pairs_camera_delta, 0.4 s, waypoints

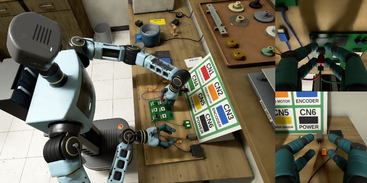R 165 214 751, 96 6 29, 10 85 -51, 26, tips 19 -21 131, 19 21 131, -19 21 131, -19 -21 131. L 163 51 919, -19 51 84, 9 86 -51, 10, tips 19 13 131, 19 -13 131, -19 -14 132, -19 14 131. Base. Camera 879, -7 -51 -86

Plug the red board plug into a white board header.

R: position x=+0 y=+0 z=+0 grip=+1 index index_x=+0 index_y=-1 index_z=+0 middle middle_x=+0 middle_y=+0 middle_z=+0 ring ring_x=+0 ring_y=+0 ring_z=+0 | L: position x=+0 y=+3 z=+4 rotation rx=+1.1 ry=+9.0 rz=-5.4 grip=+1 thumb thumb_x=+0 thumb_y=+0 thumb_z=+1 index index_x=+0 index_y=+0 index_z=+0 middle middle_x=+0 middle_y=+10 middle_z=-3 ring ring_x=+0 ring_y=-10 ring_z=-4 | base forward=+0 left=+0 turn_left=+0.0
